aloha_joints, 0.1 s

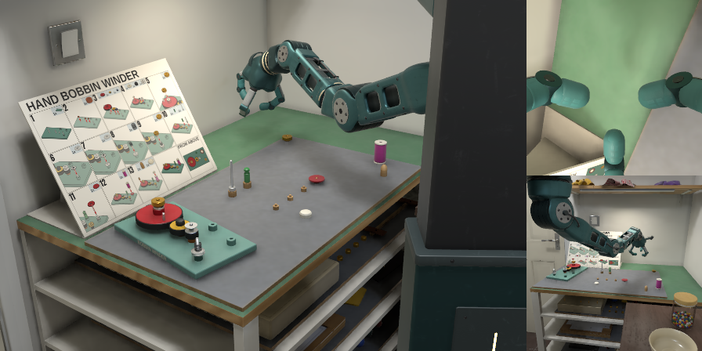R joints -31 57 52 16 -41 164, 695 405 124, 37 33 -87, -65 -58 -49, 43, tips 0 -30 136, 26 15 136, -26 15 136. Torso joints 613. Base. Camera -954 266 664, 91 6 -40, 6 -100 -2
[-0.536, 0.990, 0.909, 0.279, -0.712, 2.864, 0.29, 0.000, -0.030, 0.136, 0.026, 0.015, 0.136, -0.026, 0.015, 0.136, 0.613, 0.000, 0.000, 0.000]

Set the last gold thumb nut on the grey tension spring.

[-0.473, 1.021, 0.828, 0.274, -0.627, 2.867, 0.29, 0.000, -0.031, 0.136, 0.026, 0.015, 0.136, -0.025, 0.015, 0.136, 0.613, 0.000, 0.000, 0.001]
